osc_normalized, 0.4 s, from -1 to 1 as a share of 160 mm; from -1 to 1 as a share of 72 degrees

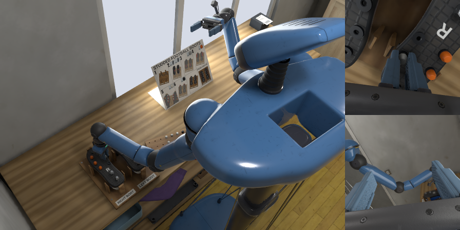R 564 -167 1445, -26 96 13, 93 29 -24, 94. L 519 436 931, -1 1 -100, -49 87 1, 15. Base. Camera -357 683 2388, 49 -38 -79, -57 -82 4

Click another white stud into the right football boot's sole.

[0.000, 0.000, 0.000, 0.000, 0.000, 0.000, -1.00, -0.004, 0.005, -0.042, 0.010, -0.001, -0.001, 1.00, 0.000, 0.000, 0.000]
